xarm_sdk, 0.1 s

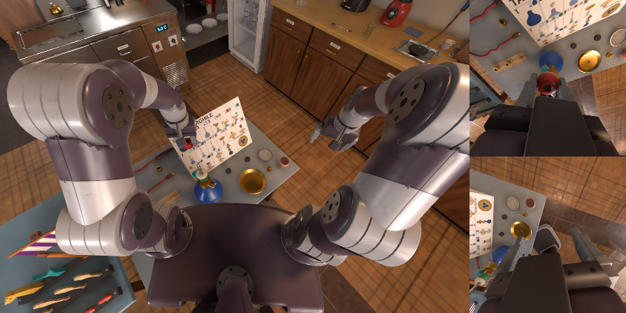R 378 -317 397, 13 -5 -99, -36 -93 0, 94. L 369 192 380, 2 0 -100, 12 -99 0, 43. Base. Camera 7 2 934, 49 2 -87, 4 -100 0
right.set_servo_cartesian([377.7, -317.2, 396.7, -179.9, -7.9, -21.4])
right.set_gripper_position(850)
left.set_servo_cartesian([368.5, 192.2, 380.3, 180.0, -0.9, 6.9])
left.set_gripper_position(386)
base.move(0.0, 0.0, 0.0)

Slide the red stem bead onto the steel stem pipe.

right.set_servo_cartesian([378.0, -317.1, 396.6, -180.0, -8.0, -21.4])
left.set_servo_cartesian([329.0, 171.2, 396.8, 179.5, -0.2, 7.2])
left.set_gripper_position(297)
base.move(0.1, 0.0, 0.0)
